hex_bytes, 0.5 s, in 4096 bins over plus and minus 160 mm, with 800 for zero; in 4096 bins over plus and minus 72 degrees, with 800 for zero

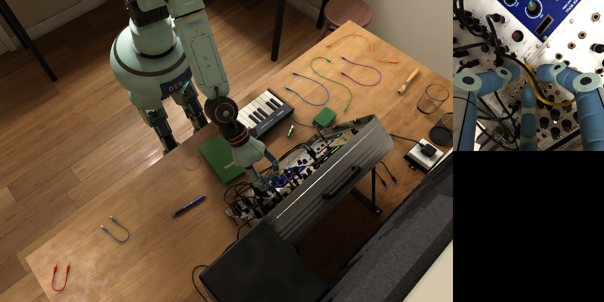R 91 882 407, 49 75 -45, 62 -66 -43, 22, tips 0 -20 147, 16 9 146, -17 10 147. Base. Camera 1099, -2 87 50, 100 3 0

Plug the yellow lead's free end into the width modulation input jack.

7E28447DE7C578C7C8D84800800800800800800800800800800800800
